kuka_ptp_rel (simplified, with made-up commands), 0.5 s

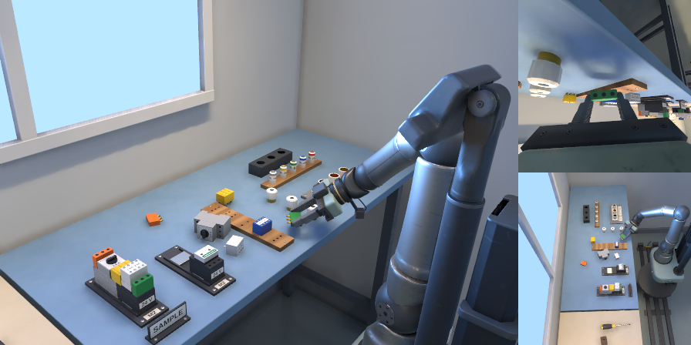R joints 18 -7 -25 138 64 58 -129, 393 -92 48, 64 48 -59, -66 74 -12, 43. Torso joints 310. Base. Camera -223 817 698, 57 -70 -43, -76 -64 2

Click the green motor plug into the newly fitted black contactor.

PTP_REL {A1 -4.86, A2 -5.98, A3 8.51, A4 -3.23, A5 -5.89, A6 -9.55, A7 -2.22}
GRIP(34.0)
